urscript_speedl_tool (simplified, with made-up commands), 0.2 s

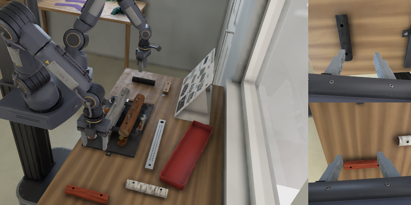R -154 750 742, 0 100 -1, 98 0 -21, 68. L 6 786 1437, 0 100 0, -37 0 -93, 56. Base. Camera 910, 6 58 81, 100 -9 0

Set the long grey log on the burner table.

right: speedl(in_tool([-0.002, 0.000, 0.000, 0.00, 0.00, 0.00]), a=5)
right: rq_move(97)
left: speedl(in_tool([0.025, 0.249, -0.054, 0.01, 0.01, 0.94]), a=5)
left: rq_move(97)
set_base([0.000, 0.000, 0.00])
